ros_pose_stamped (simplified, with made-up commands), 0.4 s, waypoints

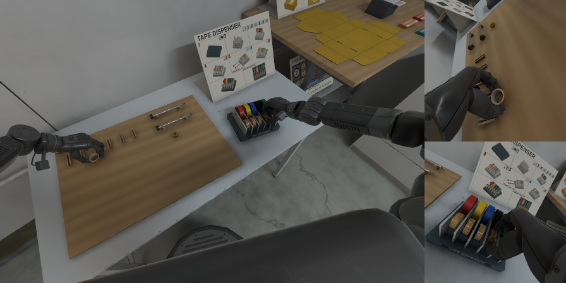R 522 -357 67, 18 20 -96, 97 11 20, 19, tips 15 24 125, 15 70 126, 7 45 62, -10 43 56, -22 42 51. L 514 357 24, 0 0 -100, -41 91 0, 34, tips 15 -21 125, 24 -70 126, 7 -70 126, -10 -40 66, -21 -39 59. Base. Head -13 56. Camera 65 -17 678, 53 -12 -84, -22 -97 0
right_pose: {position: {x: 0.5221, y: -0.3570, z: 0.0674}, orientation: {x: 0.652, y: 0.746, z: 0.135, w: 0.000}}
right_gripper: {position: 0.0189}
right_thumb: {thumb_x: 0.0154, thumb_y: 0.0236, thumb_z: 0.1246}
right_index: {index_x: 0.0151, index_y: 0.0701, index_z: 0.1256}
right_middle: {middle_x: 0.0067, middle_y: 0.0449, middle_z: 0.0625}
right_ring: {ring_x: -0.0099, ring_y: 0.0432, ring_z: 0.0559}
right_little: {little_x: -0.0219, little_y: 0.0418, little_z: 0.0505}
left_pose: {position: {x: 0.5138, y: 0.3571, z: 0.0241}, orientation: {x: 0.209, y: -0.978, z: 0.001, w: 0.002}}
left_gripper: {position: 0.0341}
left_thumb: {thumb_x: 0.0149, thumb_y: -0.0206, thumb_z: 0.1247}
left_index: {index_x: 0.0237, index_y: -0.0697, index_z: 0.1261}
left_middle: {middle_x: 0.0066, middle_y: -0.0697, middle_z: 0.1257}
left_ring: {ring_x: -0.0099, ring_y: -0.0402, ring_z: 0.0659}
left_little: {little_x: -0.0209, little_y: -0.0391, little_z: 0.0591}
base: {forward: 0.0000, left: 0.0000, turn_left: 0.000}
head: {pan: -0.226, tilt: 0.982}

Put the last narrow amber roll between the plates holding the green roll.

right_pose: {position: {x: 0.5221, y: -0.3570, z: 0.0668}, orientation: {x: 0.650, y: 0.748, z: 0.136, w: 0.002}}
right_gripper: {position: 0.0035}
right_thumb: {thumb_x: 0.0165, thumb_y: 0.0395, thumb_z: 0.1203}
right_index: {index_x: 0.0170, index_y: 0.0543, index_z: 0.1216}
right_middle: {middle_x: 0.0067, middle_y: 0.0448, middle_z: 0.0630}
right_ring: {ring_x: -0.0101, ring_y: 0.0426, ring_z: 0.0556}
right_little: {little_x: -0.0212, little_y: 0.0410, little_z: 0.0513}
left_pose: {position: {x: 0.5133, y: 0.3586, z: 0.0220}, orientation: {x: 0.209, y: -0.978, z: -0.002, w: 0.003}}
left_gripper: {position: 0.0168}
left_thumb: {thumb_x: 0.0162, thumb_y: -0.0346, thumb_z: 0.1215}
left_index: {index_x: 0.0230, index_y: -0.0617, index_z: 0.1239}
left_middle: {middle_x: 0.0057, middle_y: -0.0631, middle_z: 0.1233}
left_ring: {ring_x: -0.0099, ring_y: -0.0402, ring_z: 0.0635}
left_little: {little_x: -0.0210, little_y: -0.0391, little_z: 0.0571}
base: {forward: 0.0001, left: -0.0006, turn_left: 0.000}
head: {pan: -0.213, tilt: 0.984}
